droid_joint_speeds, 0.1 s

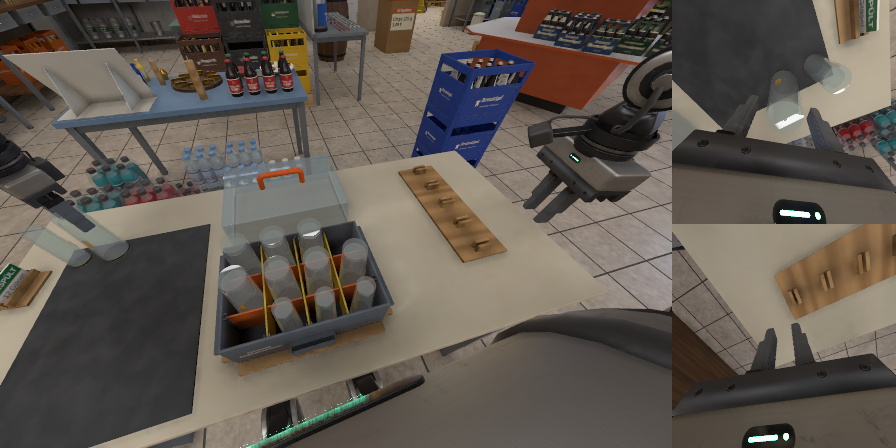R joints 80 109 -75 124 -84 92 -58, 256 -453 172, 1 0 -100, 96 -29 1, 22. L joints 103 42 -121 57 110 -77 -33, 560 379 122, 0 0 -100, 69 73 0, 69. Torso joints 393. Base. Head -19 50. Camera 113 -25 461, 60 -20 -77, -32 -95 0

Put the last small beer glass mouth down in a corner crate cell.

[0.00, 0.00, 0.00, 0.00, 0.00, 0.00, 0.00, 0.80, -0.01, -0.01, 0.00, -0.02, 0.00, 0.00, -0.01, 0.68, 0.000, 0.000, 0.000, 0.00, 0.00, 0.00]
